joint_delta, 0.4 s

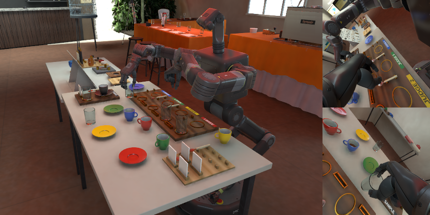R joints 98 74 -77 122 -102 67 -152, 472 -278 121, 2 -1 -100, 93 36 1, 49, tips 15 14 124, 24 78 125, 6 78 125, -11 43 56, -22 42 51. L joints 104 21 -75 128 91 -66 22, 280 -72 154, 0 0 -100, -4 100 0, 8, tips 15 -31 124, 15 -63 126, 6 -44 74, -10 -40 66, -21 -39 59. Torso joints 187. Base. Camera 965 1096 622, -42 -81 -40, -89 45 1

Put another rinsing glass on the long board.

R478621520618572462410485t500513498i499494499m500493498r500500500l501500500 L499501500499500500498501t501500500i500500500m500500500r500499499l500500500
